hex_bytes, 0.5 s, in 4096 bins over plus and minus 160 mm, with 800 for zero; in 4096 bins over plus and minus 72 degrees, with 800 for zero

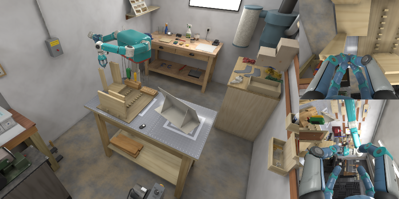R -584 714 1972, 67 0 -75, -53 -71 -47, 56, tips 0 -34 123, 35 0 123, 0 35 123, -35 0 123. L -468 839 1569, 6 100 -3, 97 -5 24, 2, tips 0 7 122, 6 0 122, 0 -8 123, -9 0 123. Base. Camera 2123, 0 63 77, 100 0 0

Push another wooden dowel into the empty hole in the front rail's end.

8008008008008008008F280080080080080080080080080080080080088868D7ED7F77F8800FFF800800800800800800800800800800800800800800800
